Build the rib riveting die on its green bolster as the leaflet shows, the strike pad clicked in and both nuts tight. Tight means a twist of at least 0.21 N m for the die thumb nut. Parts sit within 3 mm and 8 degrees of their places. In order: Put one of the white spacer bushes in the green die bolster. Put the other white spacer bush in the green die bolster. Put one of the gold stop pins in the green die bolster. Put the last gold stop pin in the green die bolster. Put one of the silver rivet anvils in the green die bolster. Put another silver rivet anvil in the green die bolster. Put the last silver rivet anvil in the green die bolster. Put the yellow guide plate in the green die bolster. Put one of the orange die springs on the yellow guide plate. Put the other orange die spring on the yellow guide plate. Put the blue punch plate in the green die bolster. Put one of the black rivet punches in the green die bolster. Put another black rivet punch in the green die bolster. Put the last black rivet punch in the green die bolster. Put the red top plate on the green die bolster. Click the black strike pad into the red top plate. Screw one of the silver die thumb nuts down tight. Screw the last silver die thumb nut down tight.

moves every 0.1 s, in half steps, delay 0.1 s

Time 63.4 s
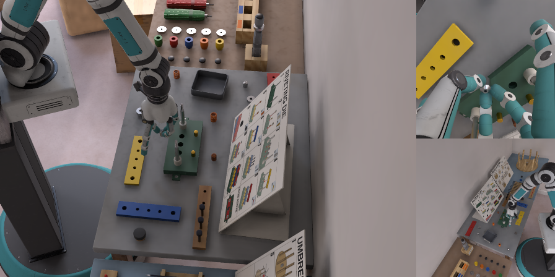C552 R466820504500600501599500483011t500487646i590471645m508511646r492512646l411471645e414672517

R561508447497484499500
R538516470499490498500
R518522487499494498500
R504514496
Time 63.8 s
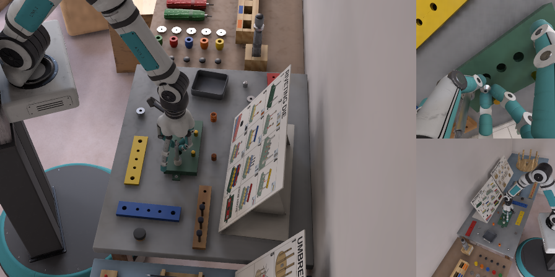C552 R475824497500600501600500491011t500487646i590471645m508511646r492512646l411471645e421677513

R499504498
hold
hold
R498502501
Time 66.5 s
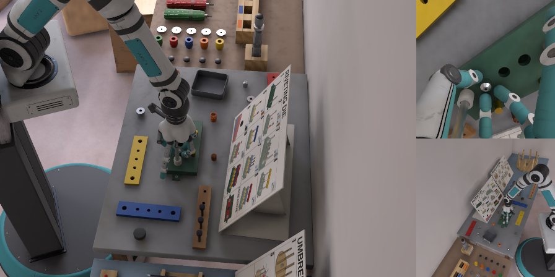C552 R475828497500600500600500492026t500479646i607465634m512517647r487517647l393465634e424679512

R498486501i505498495
R497468499i503499497
R497440499l499500499
R497414499
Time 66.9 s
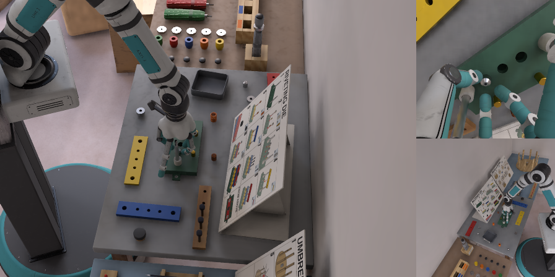C552 R475821497500600500600500492026t500479646i612463629m513517647r487517647l388464630e419675513

R498396501
R500390500l498499498
R497400508
R492422520501496502500l498499498
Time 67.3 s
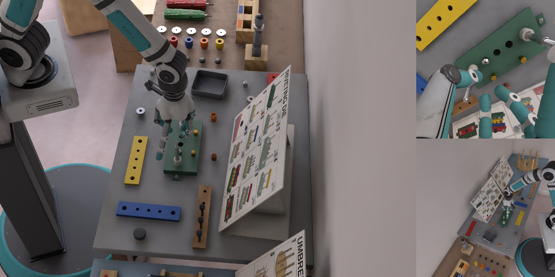C552 R475799497501600500600499492026t500479646i613463629m513517647r487517647l388464630e403667518

R485456546501490502500
R479494573500484500500
R472522595500480500500
R466534607501478502500
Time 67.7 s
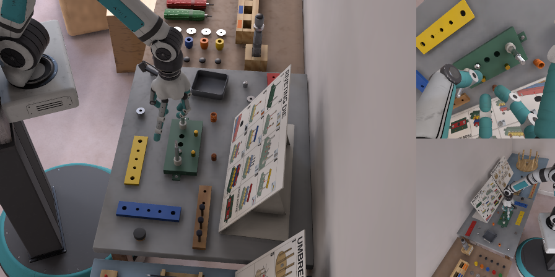C552 R471796512500600500600500502026t500479646i613463629m513517647r487517647l387463629e397664523

R464536612500478500500
R465538614502476499500
R464538612503476501500
R464538612503476501500
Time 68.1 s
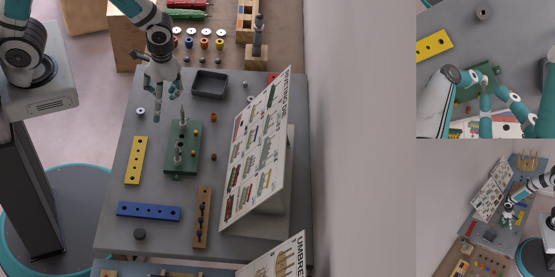C552 R463804536500600499598500520026t500479646i613463629m513517647r487517647l387463629e398664530

R464538612502476499500
R464538612502476499500
R465540614503476501500
R465540614503476501500
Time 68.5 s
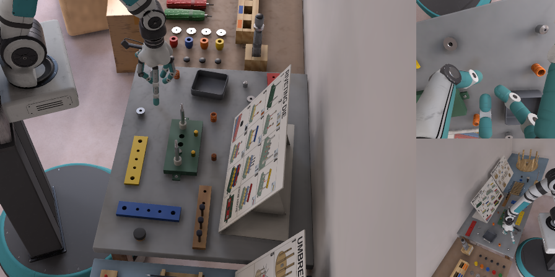C552 R456813561500600499593500537026t500479646i613463629m513517647r487517647l387463629e402667539

R467538608503478501500
R469534598503480501500
R478534576502484499500
R486536543502490499500
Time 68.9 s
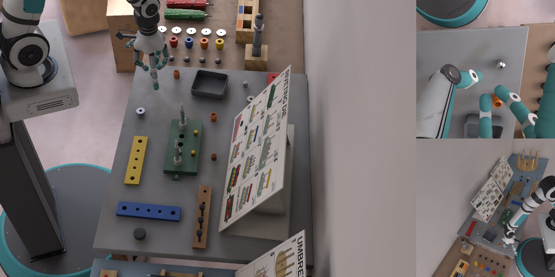C552 R450821582500600498587501550026t500479646i613463629m513517647r487517647l387463629e406671552

R495528516
hold
R499500498
hold
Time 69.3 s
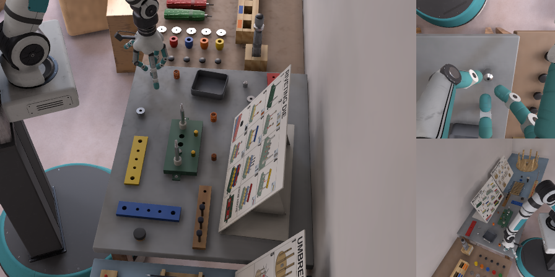C552 R449825584500600499586500551026t500479646i613463629m513517647r487517647l387463629e409673554

hold
R499512503
R499526507
R500530504
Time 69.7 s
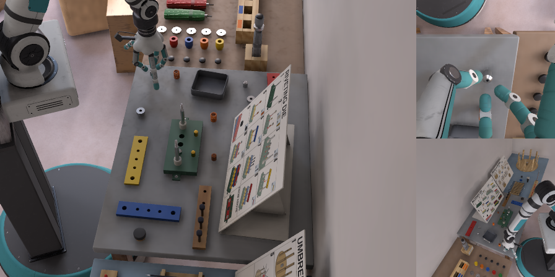C552 R449827585500600499586500551026t500479646i613463629m513517647r487517647l387463629e411675556

R500526500
R499516498
hold
hold
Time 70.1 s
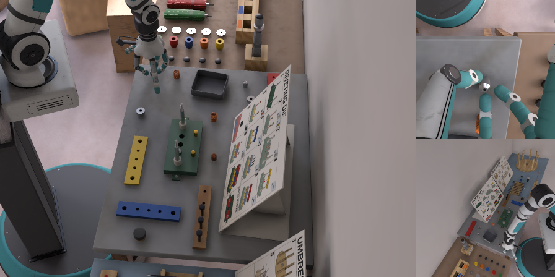C552 R449831585500600499586500551026t500479646i613463629m513517647r487517647l387463629e413677558

Rt500501500m499498500r501499500
Rt500504500m497496500r503496500
Rm497496500
Rt500504501m496496500r503496500
Rt500504501m496495500r503496500
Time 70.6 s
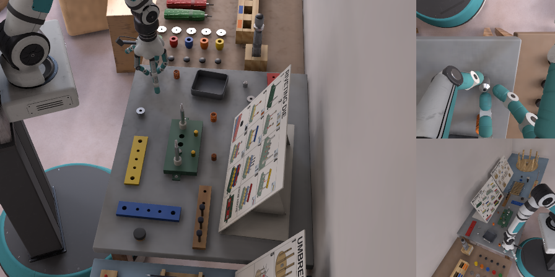C552 R449831585500600499586500551019t500483646i613463629m510514647r490514647l387463629e413677558

Rt500505500m496495500r503496500
R499500498t500506499m496495499r504496499
Rt500504498m498497498r502498498l501500500
Rt500508495i496502504m496494495r504495496l503501502
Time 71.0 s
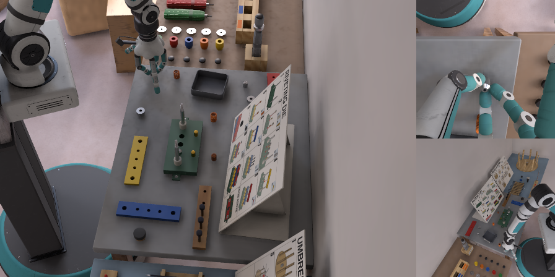C552 R449831585500600499586500551012t500486648i613463629m508511648r491512648l387463629e413677558

Rt500511493i494502505m494491493r506492494l506502505
Rt500511493i494502505r506491494l506502505
Ri494502505l506502505
Ri494502505l506502505
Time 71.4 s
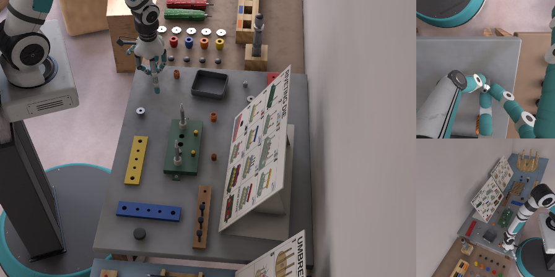C552 R449832585500600499586500551011t500486646i607465634m507510647r492511646l393465634e413677559

Ri494502504l506502504
R498494496i494502504l506502504
R498480496i494502504l506502504
R501464493i493502504l507502504
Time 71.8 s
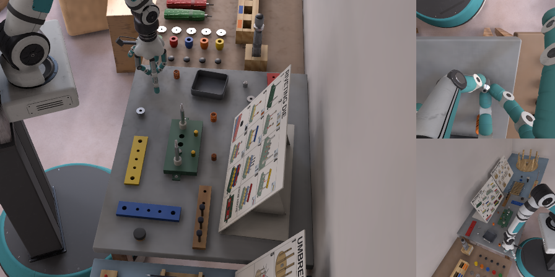C552 R449831585500600499586500551011t500486646i600467639m507510647r492511646l400467639e412676558

R508454476502506499500i493502504l507502504
R517452453502512499500i493502504l507502504
R525450429500516500500
R532450412498520501500
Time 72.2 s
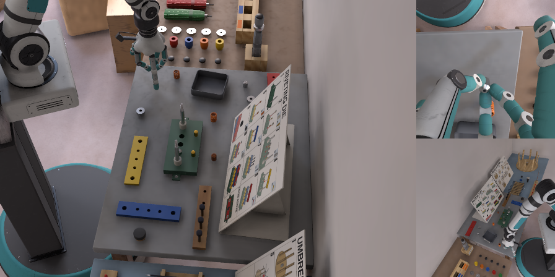C552 R451822578500600500589499546011t500486646i592470644m507510647r492511646l408470644e407670548

R536450402498524501500
R536452399500526500500
R537450401500524500500
R537450401498524501500
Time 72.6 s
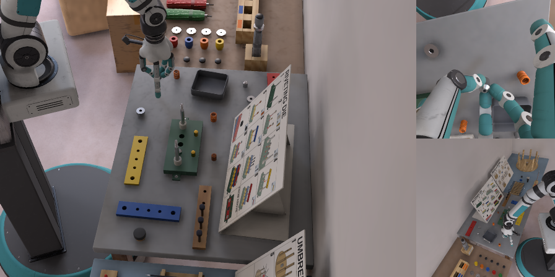C552 R459811558500600501595500530011t500486646i590470645m507510647r492511646l410470645e401666536

R537450401497524499500
R536450402497524499500i499501500l501501500
R537450401498524501500
R537454401498524501500
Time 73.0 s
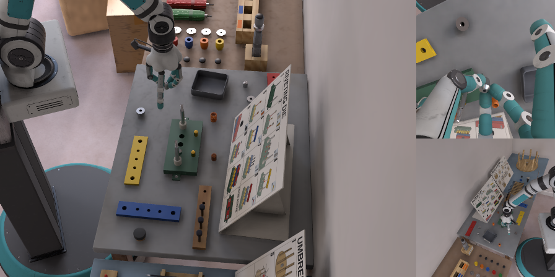C552 R467800537500600501599500513011t500486646i589471645m507510647r492511646l411471645e397664529

R536468403497524499500
R533490410497522499500
R527524428500518500500
R518554451500512500500
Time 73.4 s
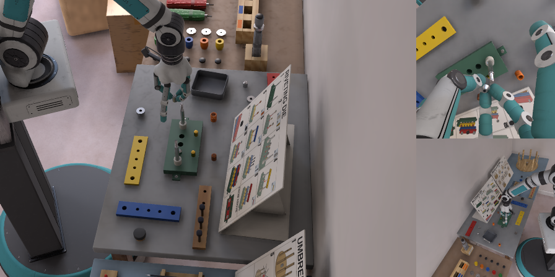C552 R474795520500600500600500498011t500486646i589471645m507510647r492511646l411471645e399665525

R510574475497506499500
R504582489
R501582497
R497578499
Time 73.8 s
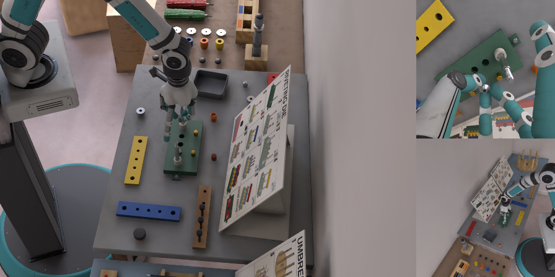C552 R477812513500600500600500492011t500486646i589471645m507510647r492511646l411471645e415672521

R497562499
R497542499
R498520501
Rm493493494
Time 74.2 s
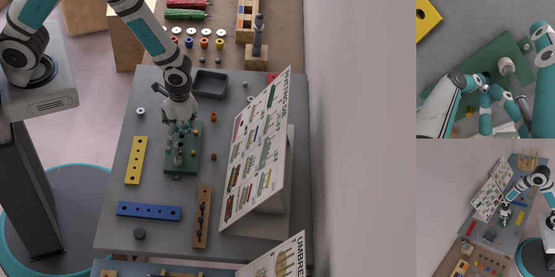C552 R477824512500600500600500492011t500486646i589471645m507510647r492511646l411471645e421676520

hold
hold
R499500498
R500504500
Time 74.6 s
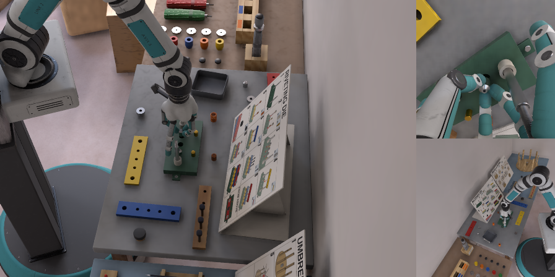C552 R477825513500600500600500492011t500486646i589471645m507510646r491511646l411471645e422677520

R498508501
R497508499
R497510499
R497510499
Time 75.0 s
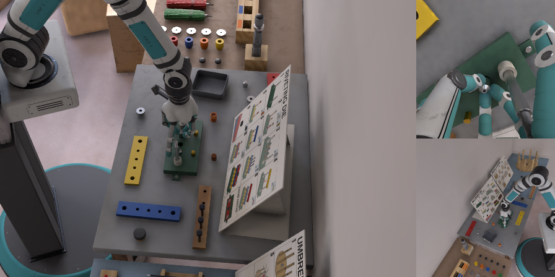C552 R477827513500600500600500492011t500486646i589471645m507510646r491511646l411471645e424678520

hold
hold
Rt500510495m495492495r507492494
hold
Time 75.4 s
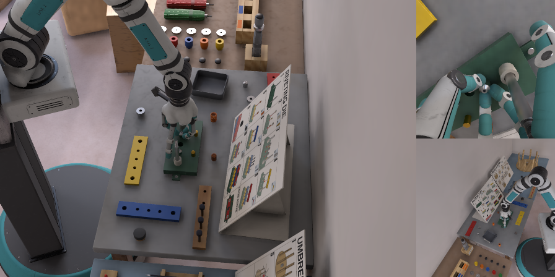C552 R477828513500600500600500492011t500486646i589471645m507510646r491511646l411471645e424678520

Rt500508496m496494496r505494496
Rt500503499m498498499r501498499
Rt500500499m500501500r499500500
Rt500500499r499501500
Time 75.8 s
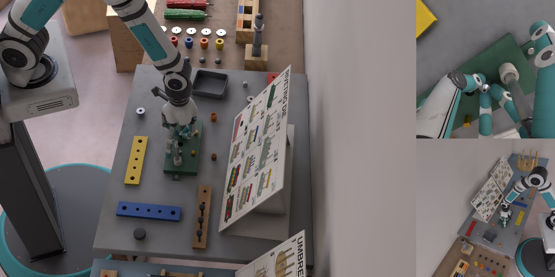C552 R477828513500600500600500492012t500485647i589471645m508511647r491512647l411471645e424678520

Rt500500499m500501499
Rt500499500r499501500
Rt500497500i502499499m502503500r498502500l498499499
Rt500493500i509497495m504506500r497505500l491497495
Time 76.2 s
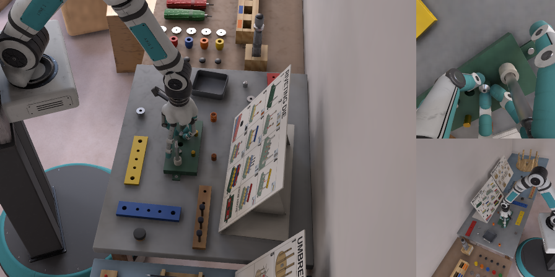C552 R477828513500600500600500492015t500484647i589471645m508512646r490513647l411471645e424678520

Rt500495500i516495491l487496493
Ri516495490m503503500l487496492
Ri513495490l489496492
Ri509497493l490497492
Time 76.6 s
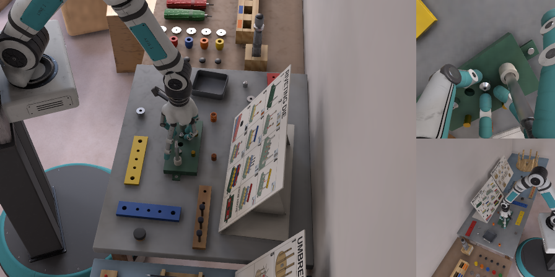C552 R477828513500600500600500492026t500479647i605466636m512517646r487517647l398467638e424678520

R500494500i506498495
R500478500l495498496
R499456498
R497428499l498499498
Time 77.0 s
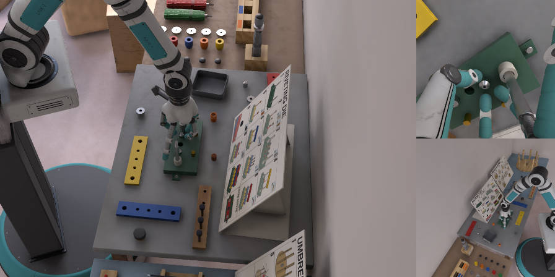C552 R477825513500600500600500492027t500478647i612464630m512517646r487518647l389464630e421676520

R497404499
R497392499i500500499l499500499
R499394503
R510412511
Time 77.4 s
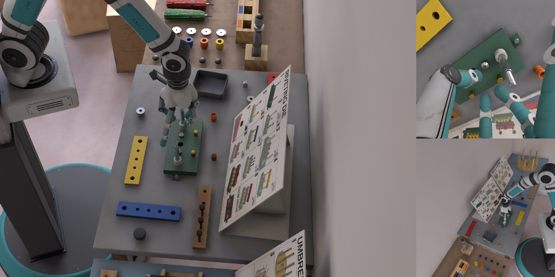C552 R477804513501600500600499492027t500478647i612464630m512517646r487518647l388464629e405667523

R521440523501498502500t500501499r501499499
R540480545501492502500t500501500i500500501r501499500
R558514562500490500500
R570536577500488500500i500500501
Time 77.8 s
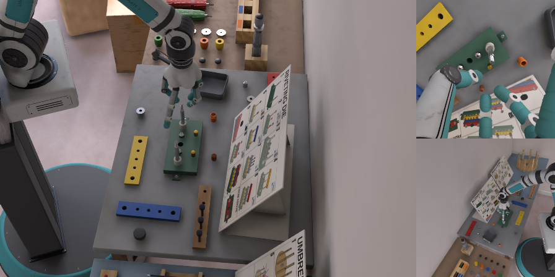C552 R482794518500600500600500494026t500479646i613463629m512517646r488517646l388464629e404666525

R575542583500486500500
R576544585502486499500
R576544585502486499500i501500499
R574544586502486499500
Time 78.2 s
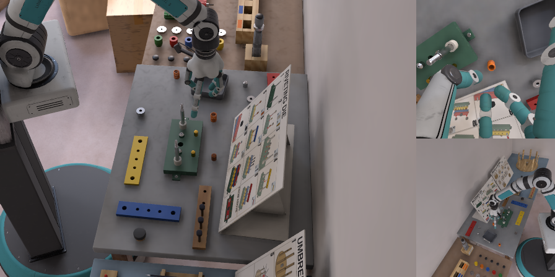C552 R500804538499600500600501505025t500479647i611464631m512517646r488517647l388464629e424678532

R576544585501486497500
R576544585501486497500i502499498
R576544585501486497500
R572542580502488499500
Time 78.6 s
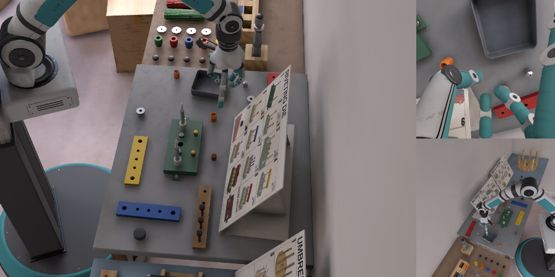C552 R516814557499600499599501516025t500479647i612464630m512517646r488517647l388464629e438692542

R562540570502490499500
R542538544501492497500
R521534519
R506520504
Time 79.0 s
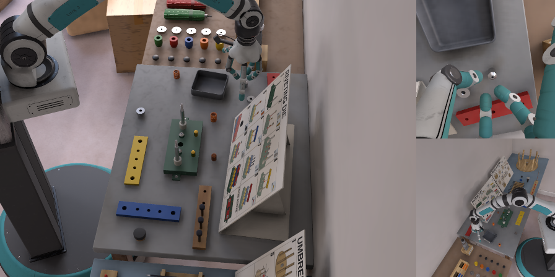C552 R528823570499600499597501522025t500479647i613463629m512517646r488517647l388464629e446705547

R500506500
hold
R499498498502500499500
hold
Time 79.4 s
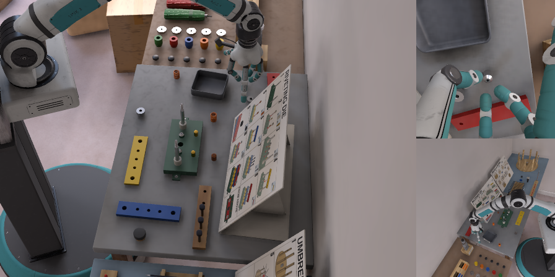C552 R528825570500600499597500522025t500479647i613463629m512517646r488517647l388464629e446705548

hold
R500510500
R504524503
R504530503
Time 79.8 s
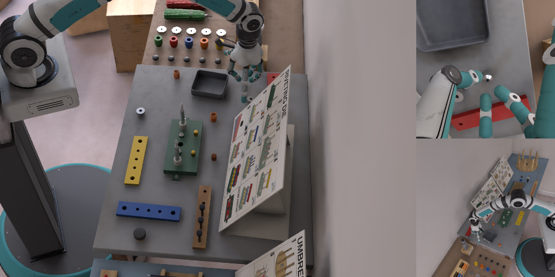C552 R528826570500600500597500522025t500479647i613463629m512517646r488517647l388464629e447707548

R500528500t500502500m500499500r501498500
R499516498t500505500m498497501r503496500
Rt500505500r503496500
R499498498t500505500m497496500r503495500
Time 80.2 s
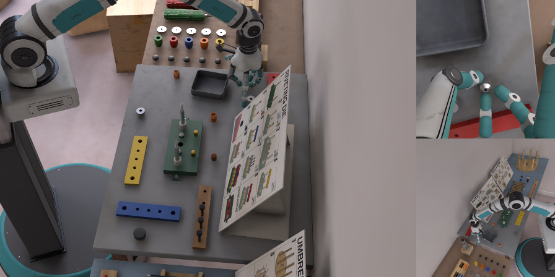C552 R529832571500600500597500522020t500483647i613463629m512516647r490515647l388464629e449710548

Rt500505500m496495500r503495500
Rt500505500m496495500r503495500
Rt500500499m496495499r501499499
Rt500505497i499500501m497497497r503496497l500500501
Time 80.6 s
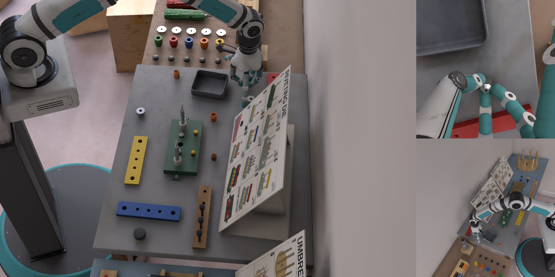C552 R529831571500600500597500522013t500486648i613463629m509512648r491511648l388464629e448710548

Rt500509495i497501503m496494495r506493495l502501502
Rt500510495i493502506l506502505
Ri492503507l506502505
Rr504493495l506502505
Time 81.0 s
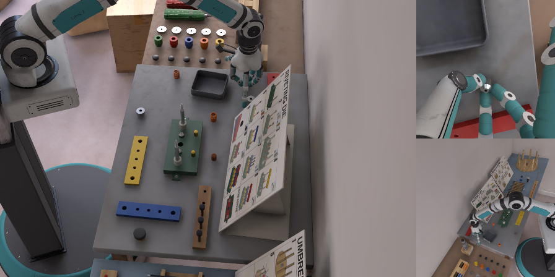C552 R529832571500600500597500522011t500487647i608465633m509511647r492511647l391465632e449710548

Ri494502505l506502505
Ri494502505r504493496l506502504
R499494498l506502504
R496478497i498501502l507502504
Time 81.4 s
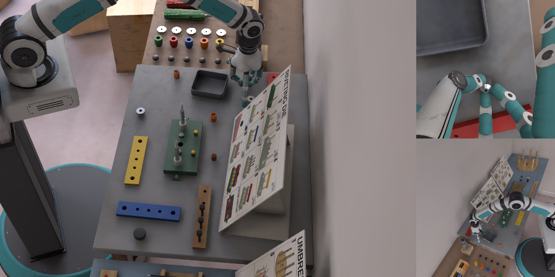C552 R529832571500600500597500522011t500487647i601467639m509511647r492511647l398467638e448710548

R495462494l507502504
R481452476500502500500l507502504
R464452455500506500500
R447450435500508500500m495495496r504493496l505501503
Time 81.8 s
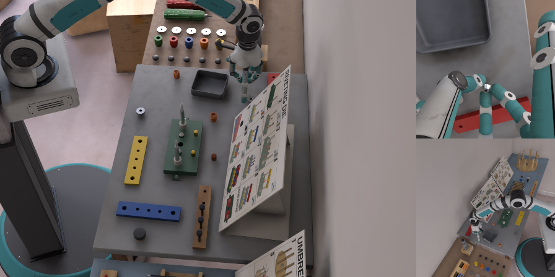C552 R526824567500600500598500521011t500487647i598468641m509511647r492511647l406470642e444701545

R435452421500510500500
R432450413501512502500
R429450413499512503500t500510494m495494496r505492495l502501501
R430452414498512501500t500511493m494493495r505491494
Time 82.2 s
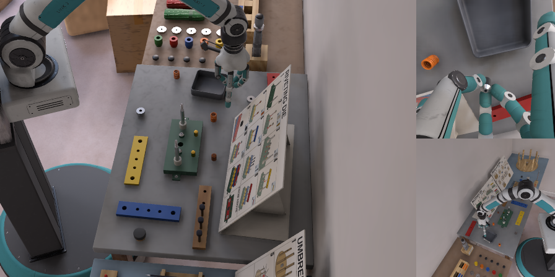C552 R513814551500600501599499513011t500487647i598468641m508511646r492511647l410470645e433685536

R430452414498512501500m494492495r506490494
R431452412501512502500t500511494
R431450412501512502500
R429450413498512501500
